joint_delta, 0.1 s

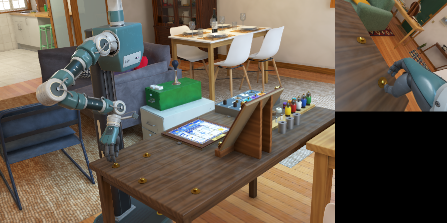R joints 14 72 -80 134 7 -98 150, 222 -310 828, 0 -1 -100, 31 -95 1, 31, tips 15 24 124, 24 70 125, 6 70 126, -10 40 66, -22 39 59. Torso joints 793. Base. Camera 1354 -1438 1605, -55 76 -34, 82 56 -7

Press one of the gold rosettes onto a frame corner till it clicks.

R501501501500502502497501t500500500i500500500m500499500r500500500l500500500 B500500500
